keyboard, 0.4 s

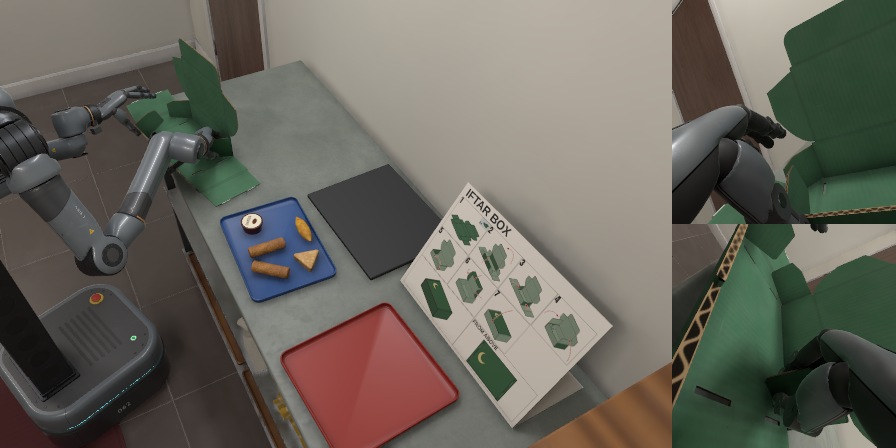R -353 1108 1326, 39 86 34, -32 -21 92, 0, tips 18 44 120, 25 59 124, 6 58 123, -13 57 121. L -574 1039 1433, 61 71 35, -32 63 -71, 96, tips 16 13 122, 29 -106 123, 6 -107 125, -18 -107 121. Base. Camera 1128, 0 73 69, 100 0 0

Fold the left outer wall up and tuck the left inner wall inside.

L> d24 f1 w1 i6 e6 j10
